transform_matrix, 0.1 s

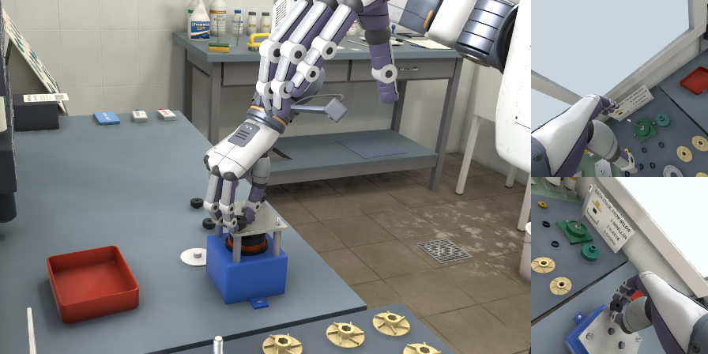R 546 -146 140, 0 -1 -100, 93 36 0, 16, tips 17 31 124, 23 63 125, 5 62 124, -10 43 56, -22 42 51. L 572 116 391, 0 0 -100, -100 0 0, 96, tips 15 12 123, 21 -106 124, 4 -106 125, -13 -107 122, -28 -104 102. Base. Camera 819 528 505, -39 -84 -38, -92 39 6
right matrix: -0.359 0.933 0.003 0.546 0.933 0.359 -0.007 -0.146 -0.007 0.000 -1.000 0.140; gripper: 0.016; thumb: 0.017 0.031 0.124; index: 0.023 0.063 0.125; middle: 0.005 0.062 0.124; ring: -0.010 0.043 0.056; little: -0.022 0.042 0.051
left matrix: 0.000 -1.000 0.000 0.572 -1.000 0.000 -0.001 0.116 0.001 0.000 -1.000 0.391; gripper: 0.096; thumb: 0.015 0.012 0.123; index: 0.021 -0.106 0.124; middle: 0.004 -0.106 0.125; ring: -0.013 -0.107 0.122; little: -0.028 -0.104 0.102
base: 0.000 0.000 0.000

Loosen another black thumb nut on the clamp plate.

right matrix: -0.343 0.939 0.000 0.547 0.939 0.343 -0.003 -0.145 -0.003 -0.001 -1.000 0.140; gripper: 0.002; thumb: 0.017 0.038 0.122; index: 0.023 0.059 0.124; middle: 0.005 0.059 0.124; ring: -0.010 0.042 0.056; little: -0.021 0.041 0.052
